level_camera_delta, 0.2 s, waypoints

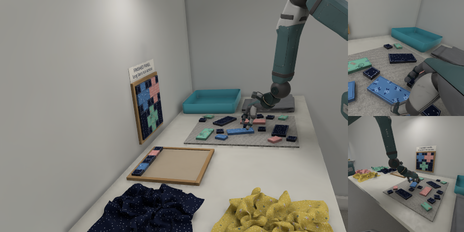R 274 473 1255, -48 88 -2, -5 0 100, 37, tips 15 11 124, 15 83 126, 6 44 74. Base. Camera 518, -3 30 95, 99 10 0

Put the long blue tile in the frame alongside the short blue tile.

R489504499501497499501t500500500i500500500m500500500 B500500500
